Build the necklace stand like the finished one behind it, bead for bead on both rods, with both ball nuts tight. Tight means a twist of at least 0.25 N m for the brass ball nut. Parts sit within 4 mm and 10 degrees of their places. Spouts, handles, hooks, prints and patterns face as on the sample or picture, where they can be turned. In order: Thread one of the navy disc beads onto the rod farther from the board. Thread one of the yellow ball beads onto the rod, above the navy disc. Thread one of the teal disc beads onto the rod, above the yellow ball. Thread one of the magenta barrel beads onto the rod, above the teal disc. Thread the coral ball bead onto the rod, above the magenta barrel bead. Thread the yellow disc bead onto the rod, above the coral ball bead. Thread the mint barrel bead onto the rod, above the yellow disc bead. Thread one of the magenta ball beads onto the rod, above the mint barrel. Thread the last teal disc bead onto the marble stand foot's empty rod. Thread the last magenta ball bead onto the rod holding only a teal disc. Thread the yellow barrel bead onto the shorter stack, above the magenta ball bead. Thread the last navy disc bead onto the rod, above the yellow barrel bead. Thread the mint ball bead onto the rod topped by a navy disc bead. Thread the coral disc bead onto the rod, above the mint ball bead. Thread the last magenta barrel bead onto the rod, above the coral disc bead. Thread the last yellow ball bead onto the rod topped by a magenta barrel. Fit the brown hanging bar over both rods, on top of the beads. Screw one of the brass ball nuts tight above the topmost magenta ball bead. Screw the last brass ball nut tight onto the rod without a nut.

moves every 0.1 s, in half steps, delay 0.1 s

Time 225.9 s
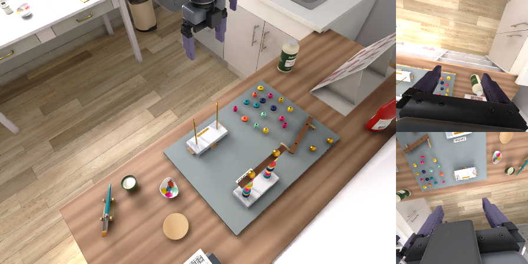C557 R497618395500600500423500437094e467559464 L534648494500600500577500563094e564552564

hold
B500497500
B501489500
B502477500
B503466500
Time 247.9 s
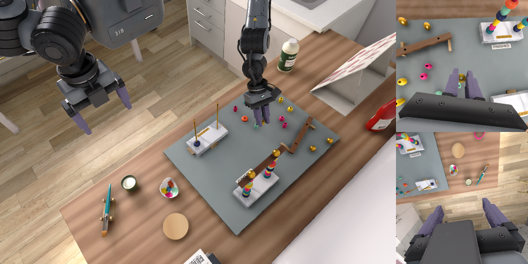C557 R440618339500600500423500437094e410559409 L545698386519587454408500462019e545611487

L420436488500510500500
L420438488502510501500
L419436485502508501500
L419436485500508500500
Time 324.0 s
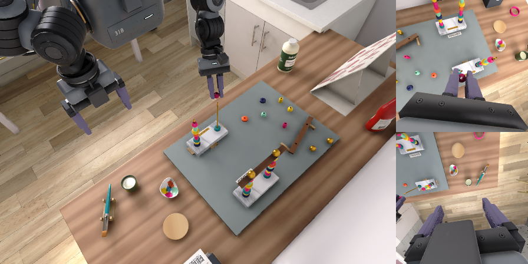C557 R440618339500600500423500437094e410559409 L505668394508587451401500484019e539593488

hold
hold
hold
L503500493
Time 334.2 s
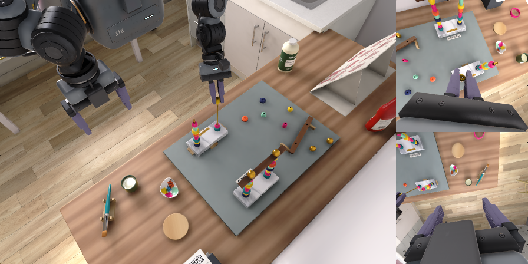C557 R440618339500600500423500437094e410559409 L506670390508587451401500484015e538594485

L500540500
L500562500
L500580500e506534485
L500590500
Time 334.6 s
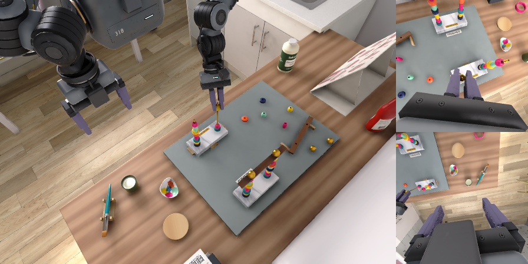C557 R440618339500600500423500437094e410559409 L506682390508587451401500484015e540599483

L500586500
L499574502
L499556502500500500515
L500536500
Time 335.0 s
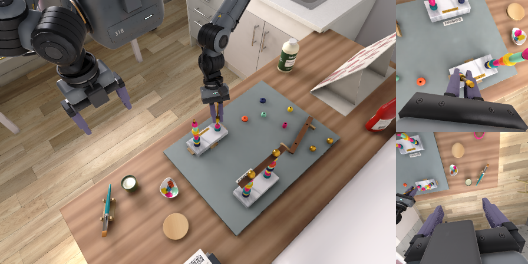C557 R440618339500600500423500437094e410559409 L506699390508587451401500484015e541608479

L501520498
hold
hold
hold
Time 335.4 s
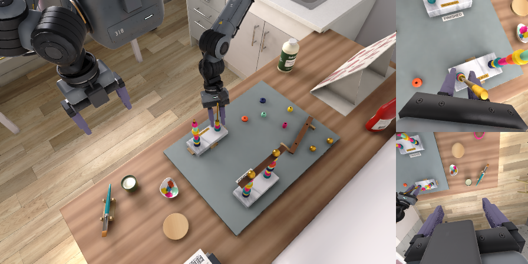C557 R440618339500600500423500437094e410559409 L506703389508587451401500484030e541612478

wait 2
L498498504
L498494510
L496486524
L497478542500500500510
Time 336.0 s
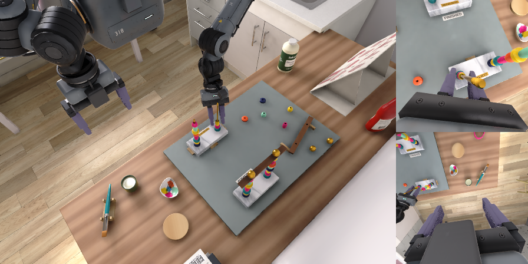C557 R440618339500600500423500437094e410559409 L506702391508587451401500484030e541611479

L510478557499498502500
L530482561500494500500e525484559
L559496556500490500500e526492566
L580510547500488500500
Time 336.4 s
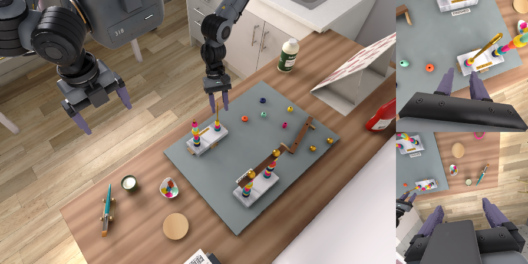C557 R440618339500600500423500437094e410559409 L510698403510586451402500481040e546608489

L591518546502488501500
L594520545502486501500
L596520546500486500500
L596518546498486499500e514514574
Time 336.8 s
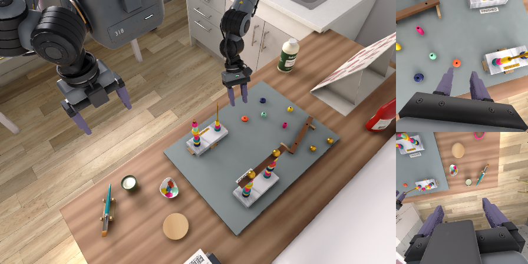C557 R440618339500600500423500437094e410559409 L530701413514587452404500471040e552611505

L594518545500486500500e509510565
L587516540500488500500
L572514535500490500500
L555512528500492500500
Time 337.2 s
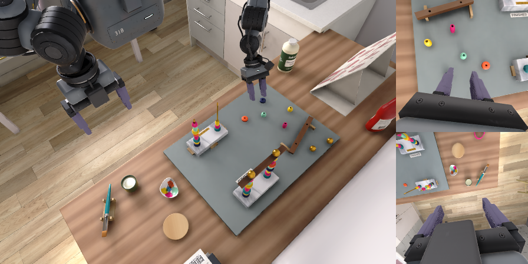C557 R440618339500600500423500437094e410559409 L550705423519587454407500462040e554615520

L534510517500494500500
L517512507
L504512502
L500512500
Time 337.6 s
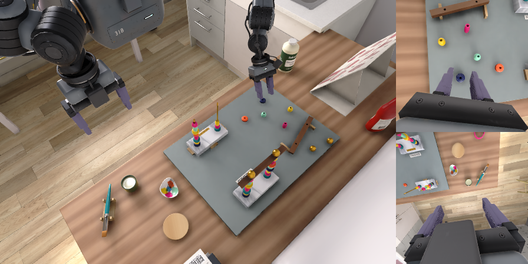C557 R440618339500600500423500437094e410559409 L557708426520587454409500459040e554617525

hold
hold
hold
L500502500
L500506500
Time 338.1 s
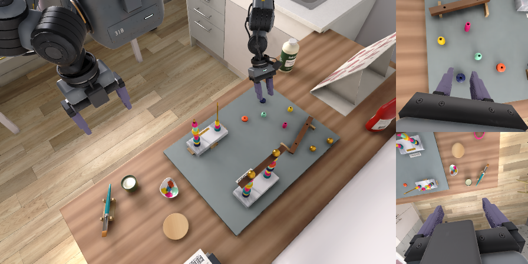C557 R440618339500600500423500437094e410559409 L557709426520587454409500459040e555618525

L500516500
L500526500
L500530500
L500526500500500500482
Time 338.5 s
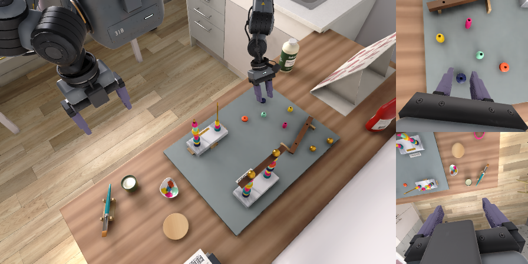C557 R440618339500600500423500437094e410559409 L557713426520587454409500459040e555619524

L500518500
L500510500
L500504500
hold
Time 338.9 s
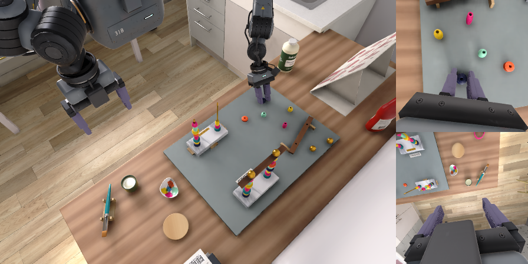C557 R440618339500600500423500437094e410559409 L557717426520587454409500459025e555621523

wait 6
L498502499
hold
hold
L500498500
L500490500
L500470500
L496450498
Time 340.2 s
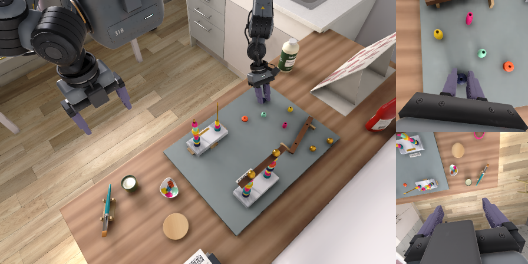C557 R440618339500600500423500437094e410559409 L556716426520587454409500459024e555621524

L480434487500504500500
L459426474500506500500
L442426462501508498500
L435432459501510498500
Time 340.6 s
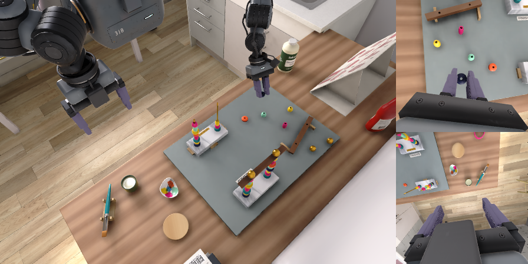C557 R440618339500600500423500437094e410559409 L552702423519586453408500461024e554615524

L430434455500510500500e487454449
L430436455502510501500
L430434455500512500500
L429436457500512500500
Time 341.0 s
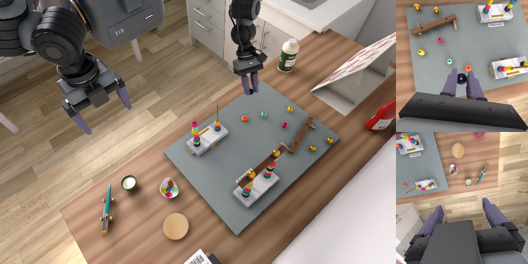C557 R440618339500600500423500437094e410559409 L537687414516587453405501468024e552606513

L429438457500510500500
L428438454499510502500
L427446453499510502500e467460445
L427458453500510500500
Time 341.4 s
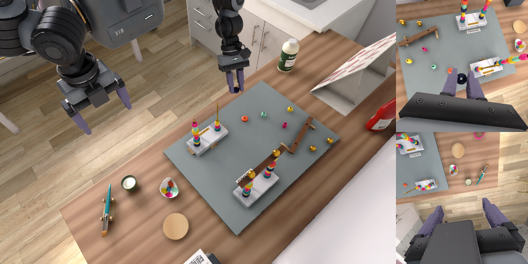C557 R440618339500600500423500437094e410559409 L521673404512586451403500476024e547598502

L435476459500510500500
L449492467500508500500
L469502480
L487504490500502500500
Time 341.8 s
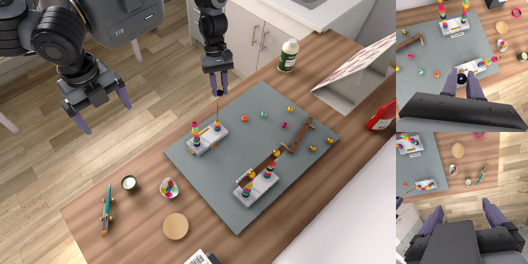C557 R440618339500600500423500437094e410559409 L507667395509587451401500483024e540593490

L496504498
L498504499
L500504500
L500504500
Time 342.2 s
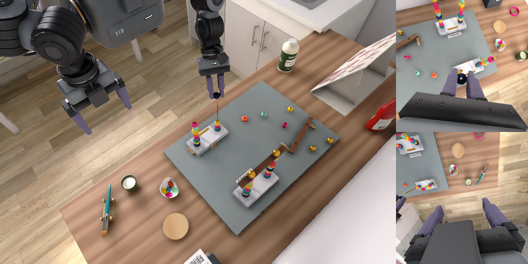C557 R440618339500600500423500437094e410559409 L505668394508587451401500484024e539593488

hold
hold
hold
L502500490
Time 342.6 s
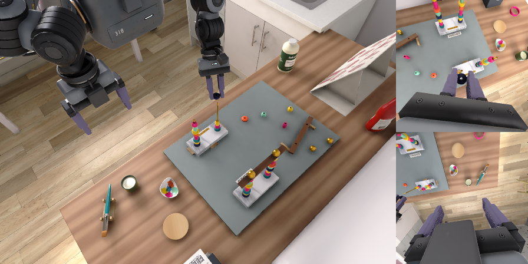C557 R440618339500600500423500437094e410559409 L505669394508587451401500484024e540593488

L503500482
L504502480
L503504482
L501504487
